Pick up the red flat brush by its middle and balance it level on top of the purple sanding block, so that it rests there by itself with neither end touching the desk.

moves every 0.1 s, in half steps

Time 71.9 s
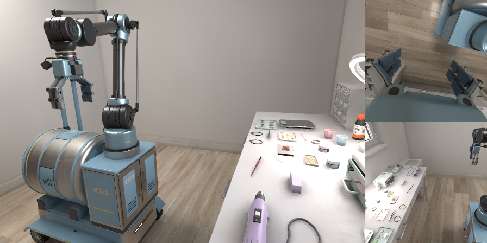C515 R406534445500600499537501593120

R498498502500500500484
R514500501500496500500
R539504499500490500470
R570508497500482500500
R595510496500476500481
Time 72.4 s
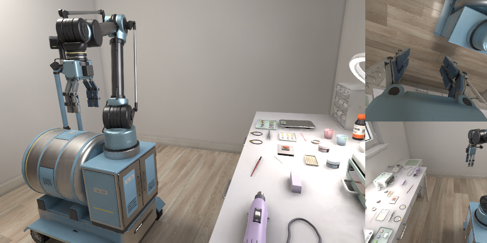C515 R418536445499600499528501596086

R611510495500472498500
R619512495500468498478
R623514496500468498500
R625516496501468496500
R625516496501468496500
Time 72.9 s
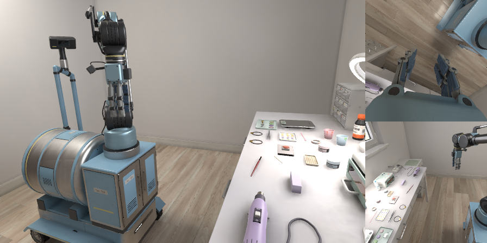C515 R447540444499600500502500600056

R625516496501468496500
R625516496501468496500
R623518496500468498500
R623518496500468498500
R625520496501468496500
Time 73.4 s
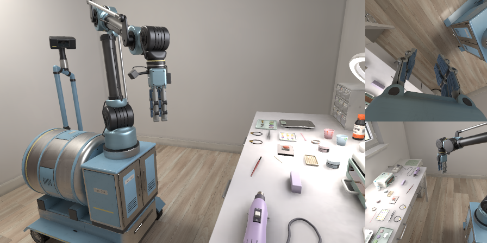C515 R481545443499600500473500596056

R625520494501468496500
R625522494500468498500
R623524496500468498500
R623526496500468498500
R623528496501468496500
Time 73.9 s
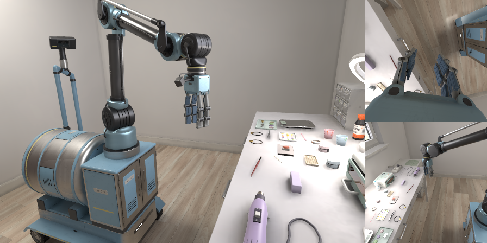C515 R518552442499600500443500582056

R623530496501468496500
R621534495500468498500
R619538495500468498500
R617546495500468498500
R613552494500468498500
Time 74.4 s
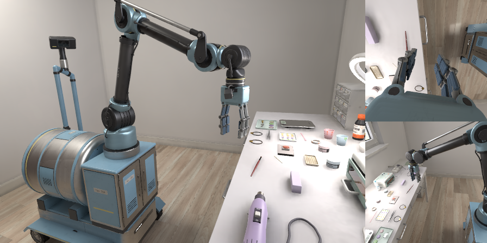C515 R548562441499600500423500564056

R599558495500472498500
R576558497500476498500
R549554497500484498500
R527542499
R508526500
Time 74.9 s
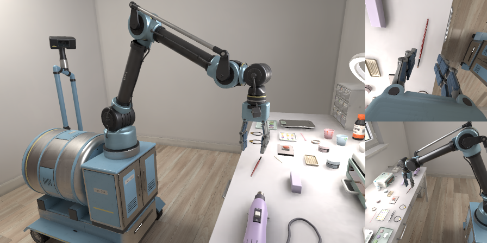C515 R567578441500600500413500549056

R502510498
R498500500
hold
hold
hold
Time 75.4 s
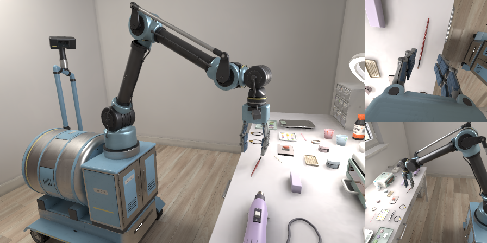C515 R567579441500600500413500549056

hold
hold
R498496502
R498494502
hold
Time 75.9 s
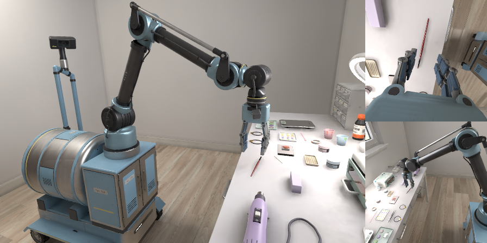C515 R566578441500600500413500549056

hold
R498500498500498500493
R503510486500500500500
R505524474500502500468
R505538474
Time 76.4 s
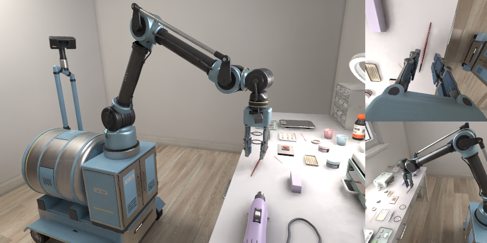C515 R567582437500600500413500550027

R503544482500502500479
R502536492
R500526498
R498514500
R498508500
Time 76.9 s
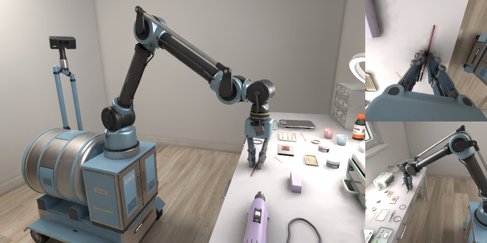C515 R568591435500600500414500550018

hold
hold
R500498500500500500497
R500500500
R498500502500500500493
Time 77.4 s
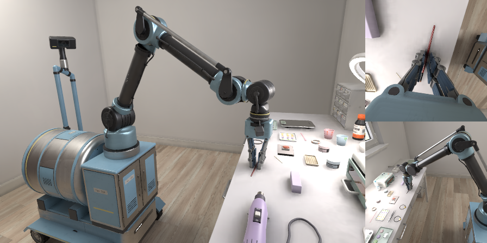C515 R568591435500600500414500550012

hold
hold
R500498500500500500497
hold
hold
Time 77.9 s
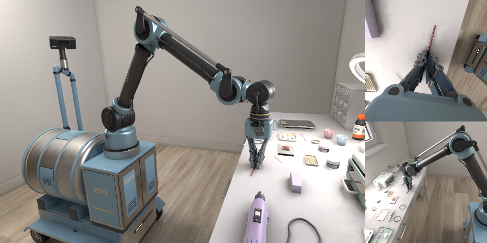C515 R568591435500600500414500550007

hold
hold
R498494500
R500480498
R504460491500498500500
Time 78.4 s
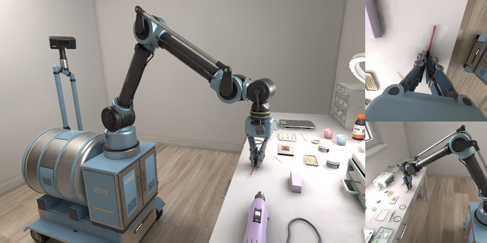C515 R568588435500600500414500550007

R516444471500496500500
R529438445500492500500
R547450417500490500500
R556466401500488500500
R556488401498488500500
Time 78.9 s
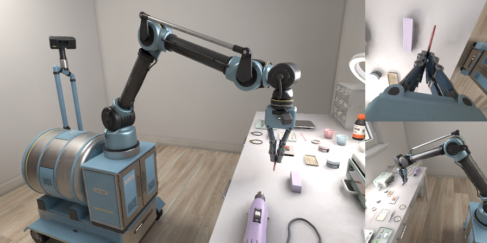C515 R578576418499600501410499544007

R548504412498490498500
R537514436498494498500
R523516458
R512512478498498500500
R504508489
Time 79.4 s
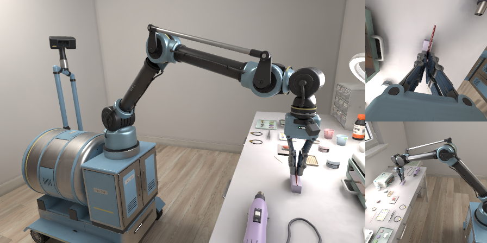C515 R587580403499600500408499538007

hold
hold
hold
R500506500500500498500
R502514498
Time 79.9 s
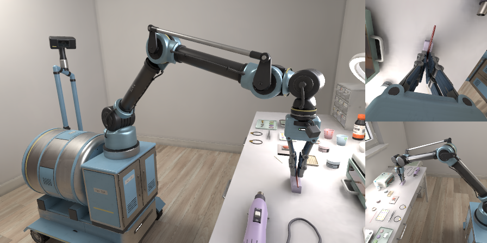C515 R587581402500600500408500538007

R500516498
R500512500
R498506500
R500502500
hold
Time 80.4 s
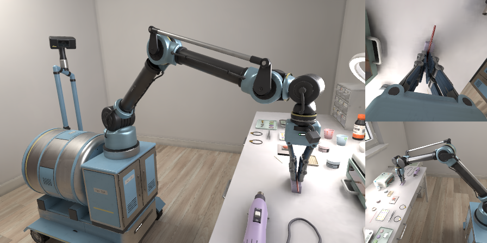C515 R588584402500600500408500538007

hold
hold
R498498500500500500506
hold
hold
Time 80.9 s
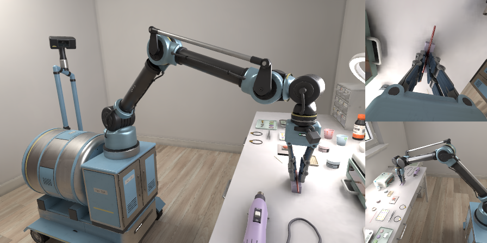C515 R588584402500600500408500538013

R498496502
hold
hold
R498490500500500500507
R498480500
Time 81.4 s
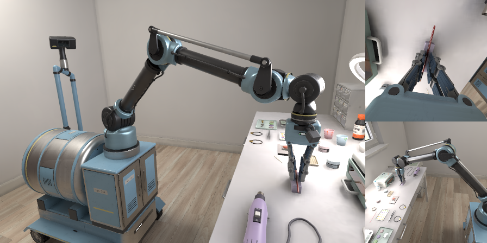C515 R588583402500600500408500538019

R498468500500500500531
R500454502
R498438502500500500540
R498424502500500498530
R498422500498500498540
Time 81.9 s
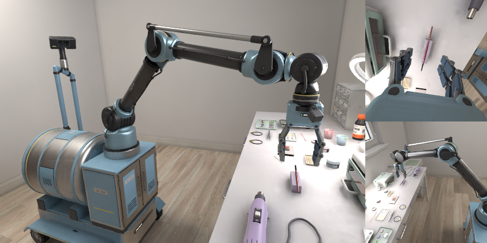C515 R588570402500600501408500538076

R498434500498500500524
R500454500500500500534
R498472500
R498484502
hold
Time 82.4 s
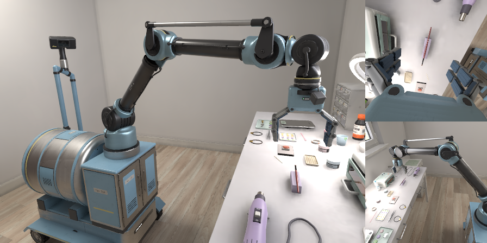C515 R587559402500600500408500538120

hold
hold
hold
hold
hold
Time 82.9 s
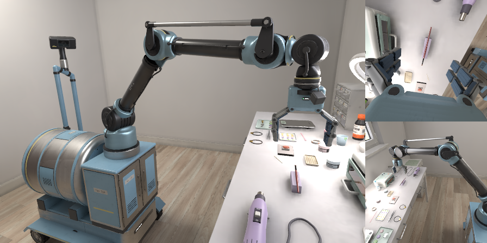C515 R588559402500600500408500538120

hold
hold
hold
hold
hold
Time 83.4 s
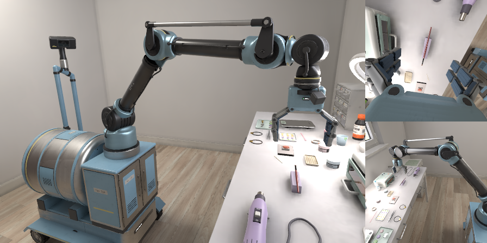C515 R588559402500600500408500538120

hold
hold
hold
hold
hold
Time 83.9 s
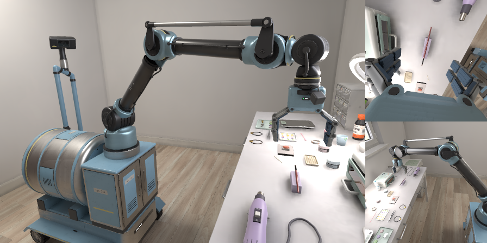C515 R588559402500600500408500538120

done
